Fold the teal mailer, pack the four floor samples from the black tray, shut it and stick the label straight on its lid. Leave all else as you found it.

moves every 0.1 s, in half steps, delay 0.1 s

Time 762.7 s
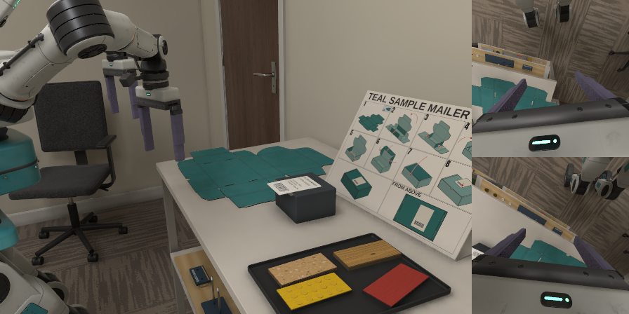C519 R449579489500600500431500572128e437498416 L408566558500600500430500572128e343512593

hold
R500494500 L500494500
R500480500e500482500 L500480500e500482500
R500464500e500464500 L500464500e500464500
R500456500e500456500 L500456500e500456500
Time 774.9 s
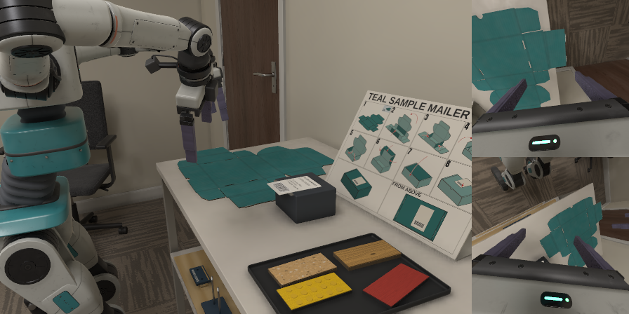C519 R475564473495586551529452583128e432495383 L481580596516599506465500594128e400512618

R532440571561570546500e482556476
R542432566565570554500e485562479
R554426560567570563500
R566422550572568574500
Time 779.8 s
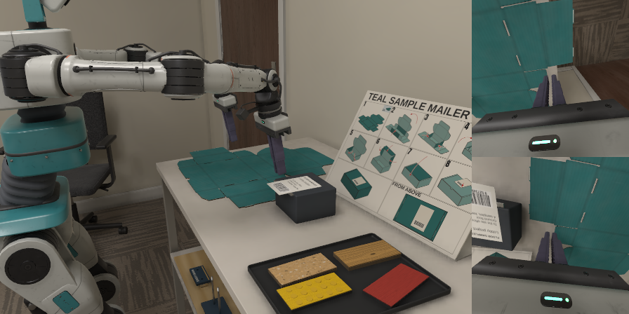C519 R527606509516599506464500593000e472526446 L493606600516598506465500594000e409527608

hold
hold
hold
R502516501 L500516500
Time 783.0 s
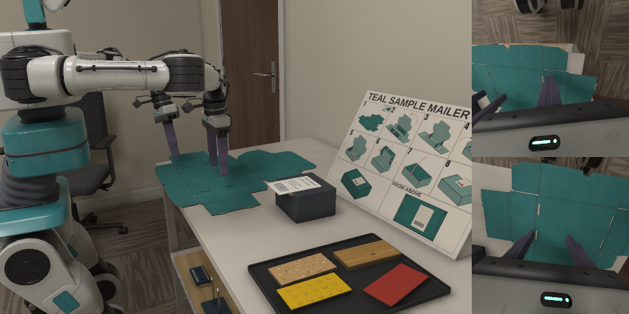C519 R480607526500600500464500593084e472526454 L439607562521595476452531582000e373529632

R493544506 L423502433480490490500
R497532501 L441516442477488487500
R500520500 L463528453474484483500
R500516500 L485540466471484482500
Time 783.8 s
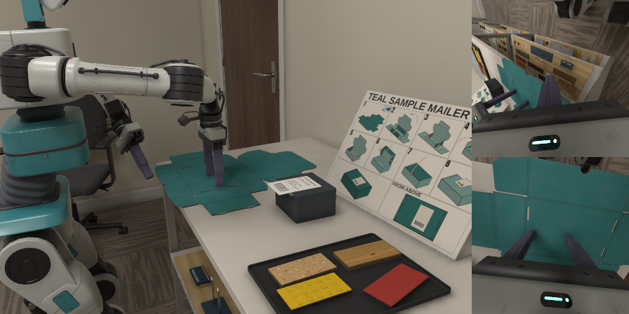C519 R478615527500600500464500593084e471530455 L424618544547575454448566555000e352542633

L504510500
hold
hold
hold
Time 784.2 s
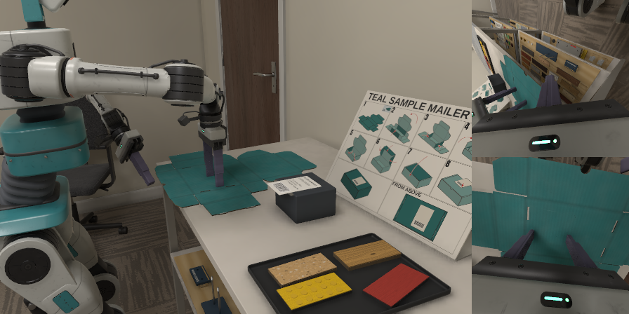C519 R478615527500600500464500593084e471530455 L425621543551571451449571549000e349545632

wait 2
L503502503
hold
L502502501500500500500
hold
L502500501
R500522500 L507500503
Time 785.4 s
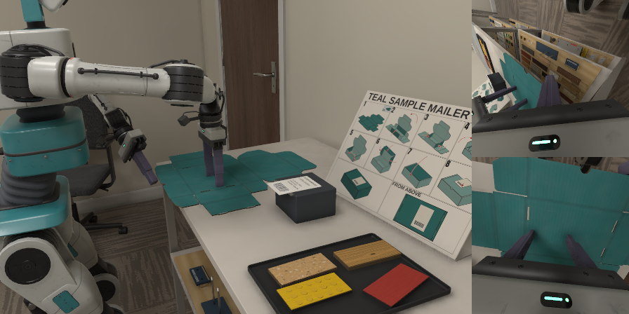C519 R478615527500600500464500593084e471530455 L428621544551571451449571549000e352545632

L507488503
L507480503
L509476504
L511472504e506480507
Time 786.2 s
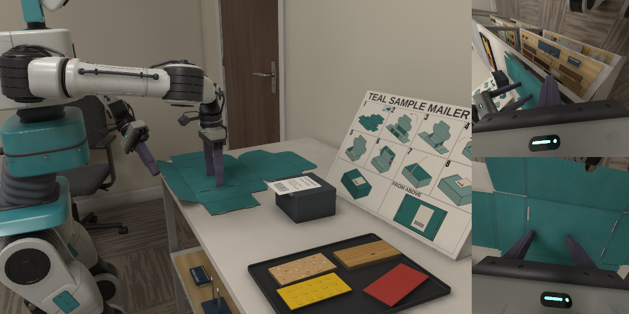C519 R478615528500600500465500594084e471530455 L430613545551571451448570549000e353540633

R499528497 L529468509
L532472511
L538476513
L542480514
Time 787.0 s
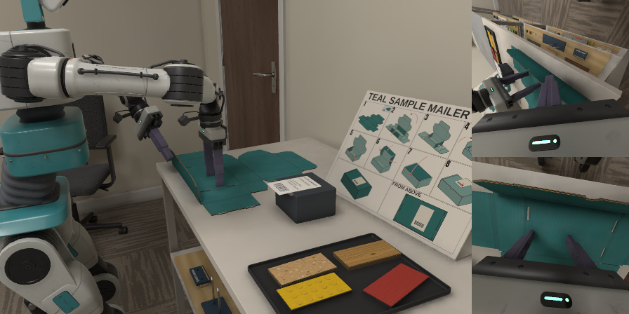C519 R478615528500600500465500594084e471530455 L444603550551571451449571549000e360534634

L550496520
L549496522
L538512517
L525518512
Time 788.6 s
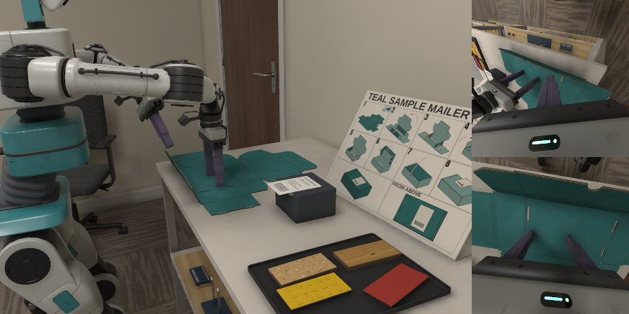C519 R478615528500600500465500594084e471530455 L439594556539586469449549571000e368522634

L470502510533512513500e555478485
L470502510533512513500e557478482
L470502510533512513500e560478479
L469502507533512513500e568476471
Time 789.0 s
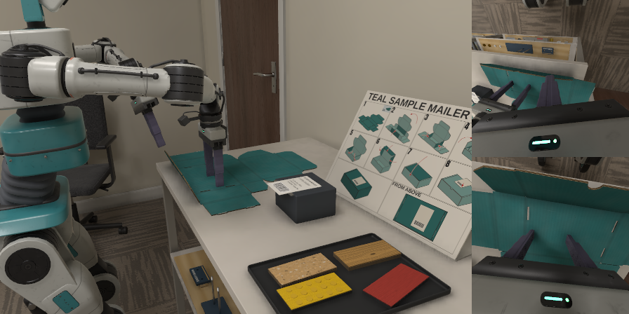C519 R478615528500600500465500594084e471530455 L432594558529595488453525585000e380518630

L471504508533512513500e570478465
L473514509532512513500e566486464
L477526510530512512500
L492544510520508508500
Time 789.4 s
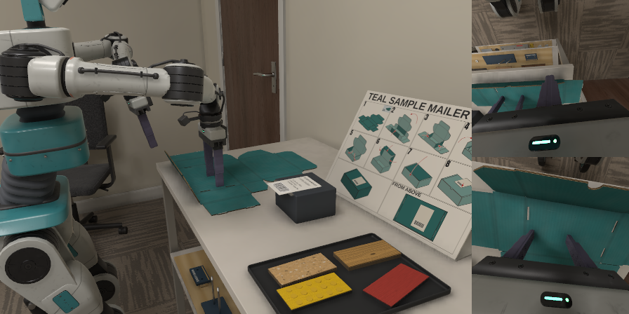C519 R478615528500600500465500594084e471530455 L425596559520597510461499592000e394515622

L505558509509502504500
L509560506
L515550506
L537530521491502496500
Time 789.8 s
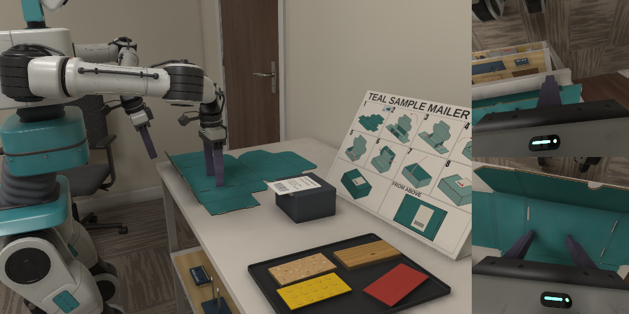C519 R478615528500600500465500594084e471530455 L425606561518597517463491592000e397520620

L557510540482504491500e435494543
L557502540476504490500e427490544
L547500527474504494500
L548500515474502500500
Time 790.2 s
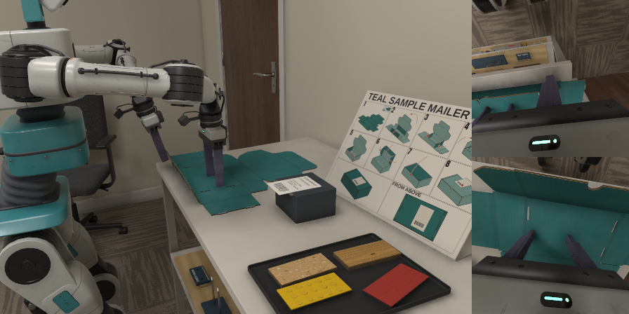C519 R478615528500600500465500594084e471530455 L436610568523597503465506593000e384521628

L552502506474502507500
L556502494474504511500
L554502483475504514500
L541500478478502511500
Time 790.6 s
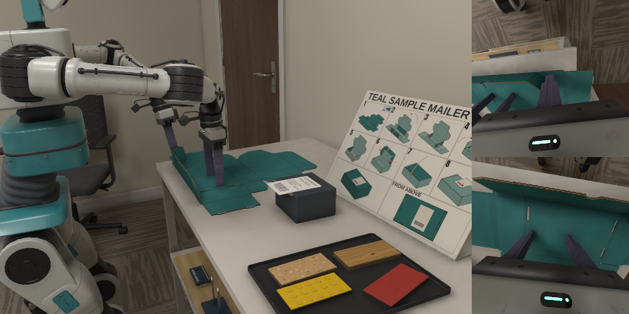C519 R478615528500600500465500594084e471530455 L445610568518597486466520592000e383521629

L526500478482502508500
L520502478483502506500
L520502478480502507500
L518504471478504511500
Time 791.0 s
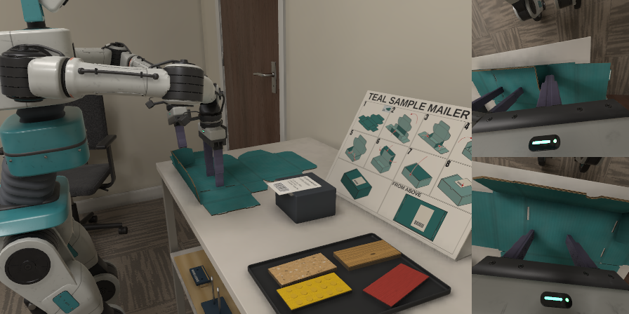C519 R478615528500600500465500594084e471530455 L451609563511595471466531589000e387524627

L516502461477506515500
L508502454481508516500e536516475
L498502452486508514500
L488504454492506510500
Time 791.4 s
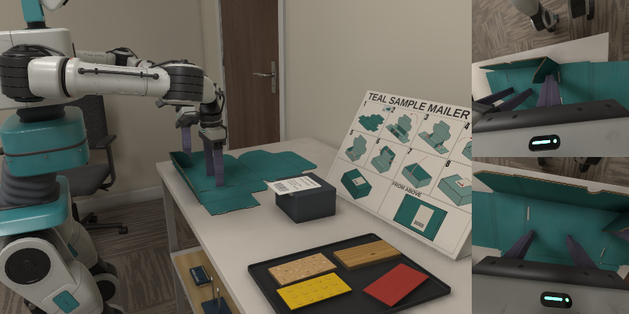C519 R478615528500600500465500594084e471530455 L454609555500590456466542584000e393529623

L484504464495504507500
L489502478
hold
hold
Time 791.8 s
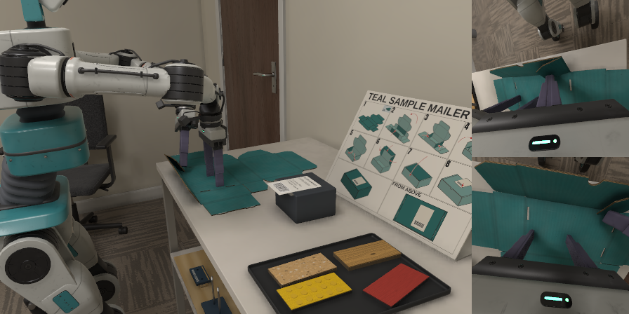C519 R478615528500600500465500594084e471530455 L451609547494588452467543584000e396530620

hold
hold
hold
L501504503
hold
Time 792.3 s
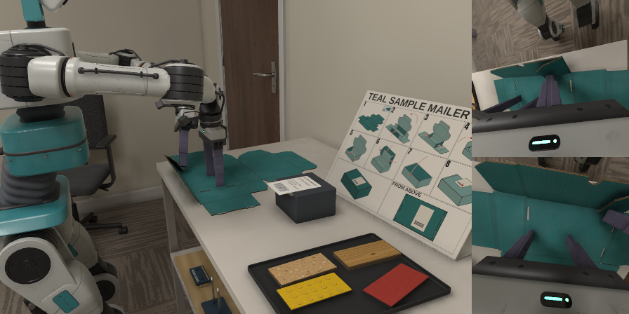C519 R478615528500600500465500594084e471530455 L451609548494587452467544584000e396530620

L502504501500502500500
L504504501
hold
L506500502
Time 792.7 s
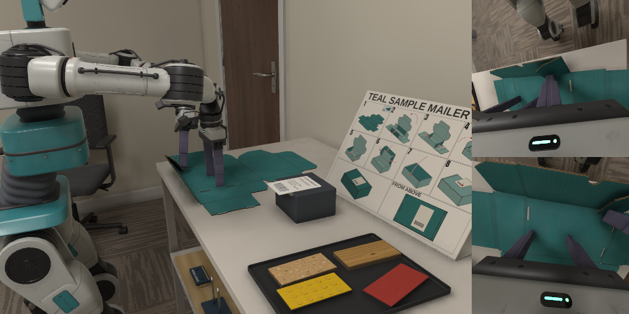C519 R478615528500600500465500594084e471530455 L451610548494588452467544584000e396530620

L520494514
L540486529
L554480539
L558480545502500501540
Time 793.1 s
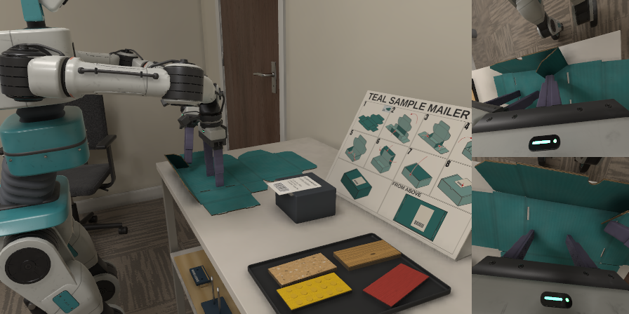C519 R478615528500600500465500594084e471530455 L457607552494587452467544584000e397530620

L559490558512498498540e524480484
L556504570524496494540e526474483
L556512581533496494538e525476480
L555518584535496493500e526478478
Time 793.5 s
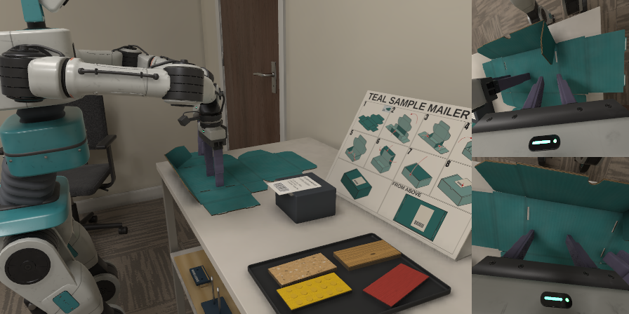C519 R478615528500600500465500594084e471530455 L470606568497594465467532589051e403526615

L553520584535496493500
L550520580535496493500
L536524560527496496500
L524528537517498496500
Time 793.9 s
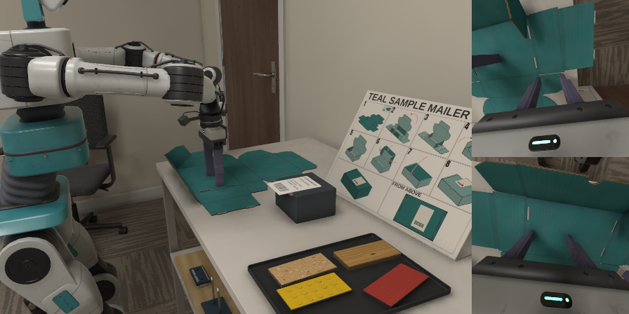C519 R478615528500600500465500594084e471530455 L480610584502599488465511593051e409524609

L513534520510500497500
L508532507
L507522492
L509510484
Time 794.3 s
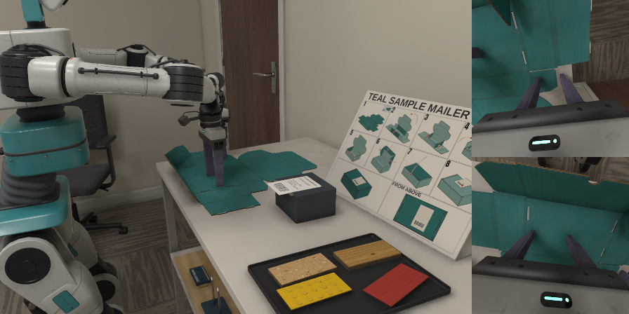C519 R478615528500600500465500594084e471530455 L481615586503600493465507593051e410526607

L511506478
L509504478
L506500485
L506494485
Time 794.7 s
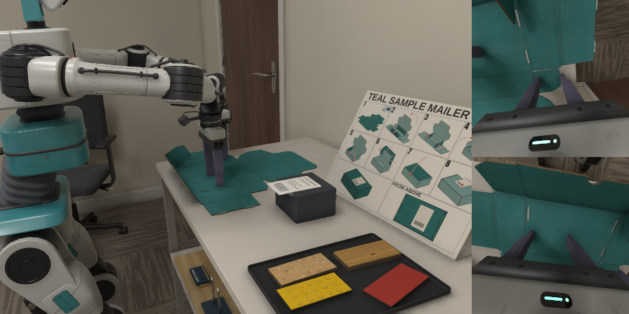C519 R478615528500600500465500594084e471530455 L482615584502600494465506593052e411526606

L506488485
L506484485
L507482483
L507480481
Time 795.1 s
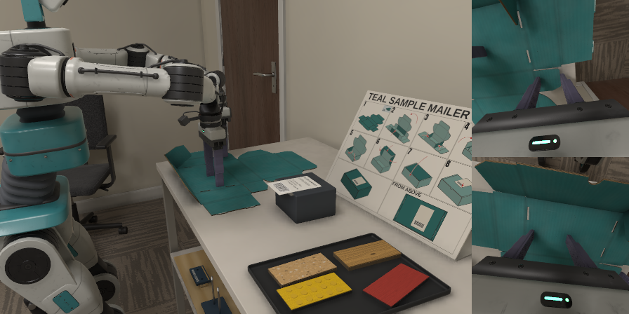C519 R478615528500600500465500594084e471530455 L482612584502600495465506593052e411525606

L509476478e503484499
L510474474e507480494
L513474467
L516476461
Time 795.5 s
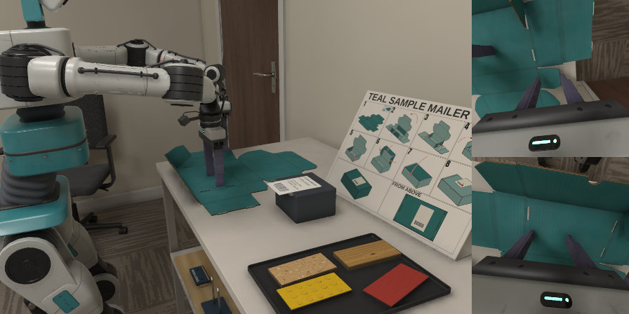C519 R478615528500600500465500594084e471529455 L483606581502600495465506593052e412520605

L516482455
L519488447492500499500
L520500444490500498500
L521512442488502497500
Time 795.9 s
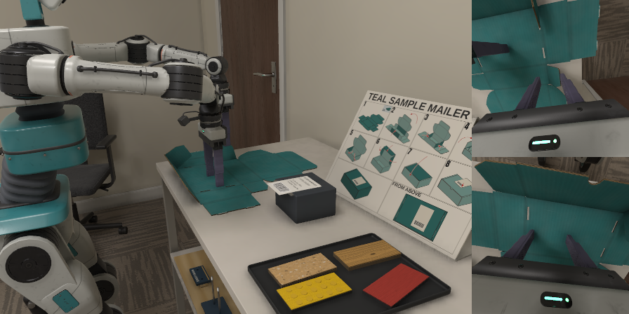C519 R478615528500600500465500594084e471529455 L485600575502600495464506593052e414518602

L521524442488502497500
L520536445488500497500
L517548457488500497500
L513554467
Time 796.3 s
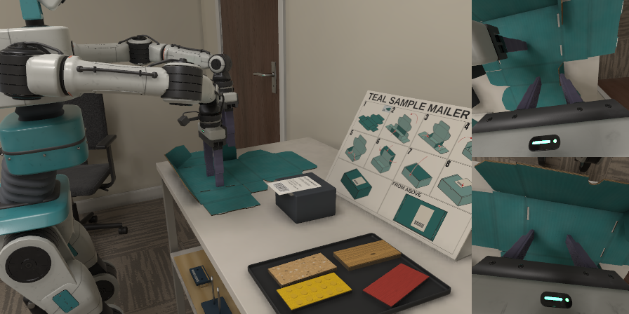C519 R478615528501600500465500594084e471529456 L491599561505599488465513593049e419520595

L508560480494500498500
L513544473491500494500
L511528478
L508524486496502499500e503510493
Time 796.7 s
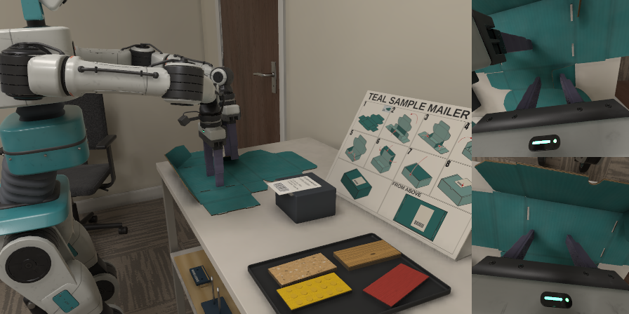C519 R478615528500600500465500594084e471529455 L492609557506599485465516592051e419526593

L506520491e502504494
L505516498
L504510500
hold
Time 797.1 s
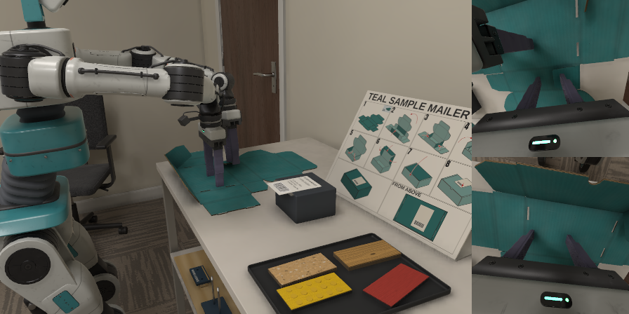C519 R478615528500600500465500594084e471530455 L492612556506599484466517592051e420527591

hold
hold
L498480510
L494456521
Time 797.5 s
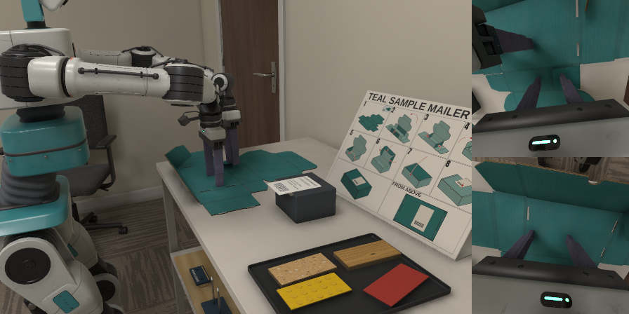C519 R478615528500600500465500594084e471530455 L492611556506599484466517592051e420527591

L485444537
L476446549
Re498514499 L463450565e460464564
L453460576e449464568
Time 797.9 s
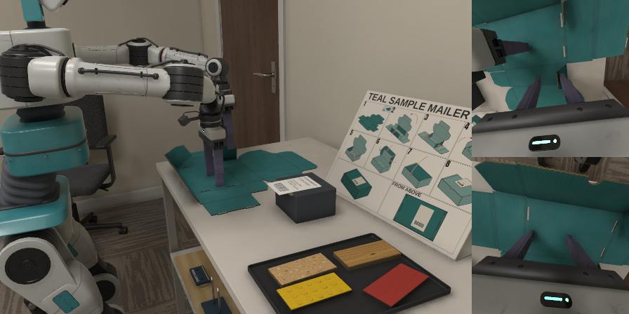C519 R478615528500600500465500594084e471530455 L486597567507599484466517592051e413519604

Re499508497 L441480578501500503500
L432498574503500503500
L425518565505500504500
L421536559507500505500
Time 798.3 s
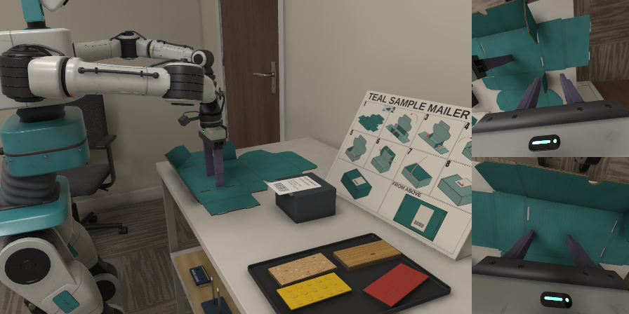C519 R478615528500600500465500594084e471529455 L474595581507599486465516593051e403515616

L420542554507500505500
L423542553507500505500
L432542546505500504500
L449542536505500504500
